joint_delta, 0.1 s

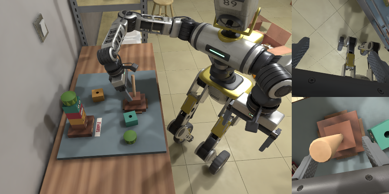R joints 104 43 -101 85 -59 92 -98, 452 -188 104, -26 23 -94, 66 75 0, 78. L joints -21 132 37 104 -51 88 -145, 385 286 231, 0 0 -100, 0 -100 0, 110. Torso joints 333. Camera 812 348 742, -45 -53 -73, -75 66 -2

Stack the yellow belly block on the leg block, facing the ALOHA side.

R513531501484504495570500
